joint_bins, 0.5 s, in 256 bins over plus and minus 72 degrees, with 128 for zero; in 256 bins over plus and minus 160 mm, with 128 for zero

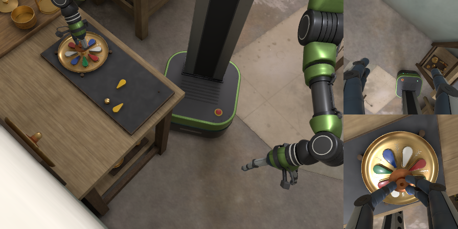R joints 71 7 65 33 -91 58, 266 -563 85, -3 -3 -100, -69 -72 4, 17, tips 0 -17 143, 12 18 145, -12 16 146. L joints 7 39 52 41 -91 81, 712 219 292, 9 0 -100, 0 -100 0, 126, tips 0 75 145, 12 -74 147, -12 -74 147. Torso joints 829. Base. Camera 1035 -88 1264, -42 -2 -91, -21 98 7

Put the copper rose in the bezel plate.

128 130 121 128 131 126 3 128 128 128 128 128 128 128 128 128 128 128 128 128 128 128 255 128 128 128 128 128 128 128 128 128 128 128 128 128
